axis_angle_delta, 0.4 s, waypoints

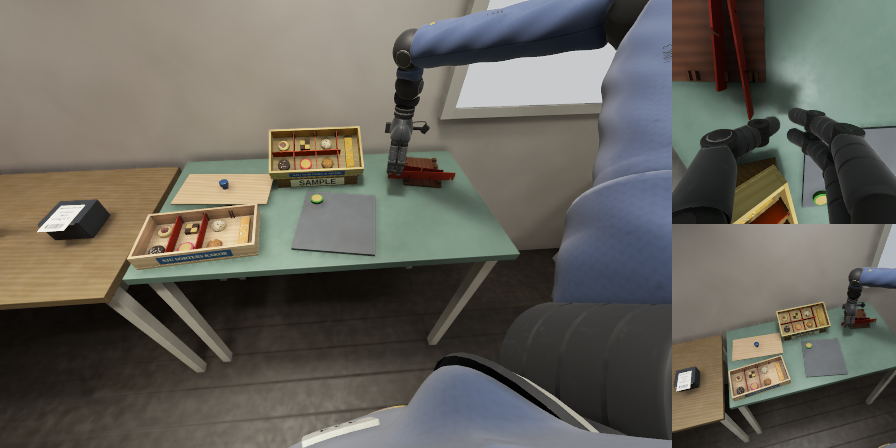R 763 -554 96, -6 5 -100, -82 57 8, 9, tips 0 -17 177, 15 15 178, -15 15 178. Base. Camera 129 -41 631, 63 -29 -72, -42 -91 0

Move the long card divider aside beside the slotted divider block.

position: 2.8 -6.2 -1.2; rotation: -0.08 0.00 1.00 7.7; gripper: 1.0; thumb: 0.0 0.0 0.0; index: 0.0 0.0 0.0; middle: 0.0 0.0 0.0
base: 0.0 0.0 0.0
